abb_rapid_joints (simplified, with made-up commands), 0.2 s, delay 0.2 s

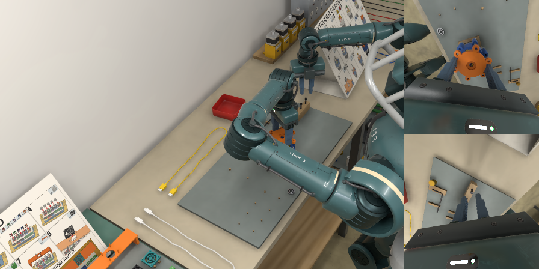R joints 96 47 -95 89 -85 89 -93, 511 -258 106, -1 1 -100, -71 -70 0, 20. L joints 112 17 -105 98 -70 80 -39, 422 19 150, 0 0 -100, 91 -42 0, 64. Torso joints 379. Base. Camera -209 940 1193, 54 -50 -68, -74 -66 -10
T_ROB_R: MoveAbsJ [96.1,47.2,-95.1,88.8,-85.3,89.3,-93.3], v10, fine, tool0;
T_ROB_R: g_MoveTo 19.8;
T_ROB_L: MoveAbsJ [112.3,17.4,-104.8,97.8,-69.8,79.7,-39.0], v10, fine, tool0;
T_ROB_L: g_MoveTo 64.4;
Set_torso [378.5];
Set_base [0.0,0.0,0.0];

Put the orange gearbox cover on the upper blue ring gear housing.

T_ROB_R: MoveAbsJ [94.7,47.5,-95.6,88.7,-86.5,87.9,-93.8], v30, fine, tool0;
T_ROB_L: MoveAbsJ [112.2,17.4,-104.8,97.7,-69.8,79.8,-39.6], v10, fine, tool0;
T_ROB_L: g_MoveTo 54.8;
